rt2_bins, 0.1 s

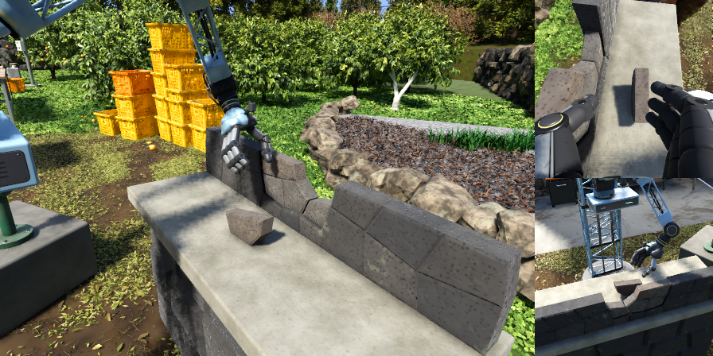R 743 -39 237, -2 -63 -78, -100 4 -1, 85, tips 0 -56 176, 30 53 179, 0 53 178, -30 53 178. Camera 104 -784 568, 63 68 -37, 74 -67 3

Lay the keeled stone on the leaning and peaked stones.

0 117 126 117 126 127 130 111 128 128 128 128 128 128 128 128 128 128 128 128
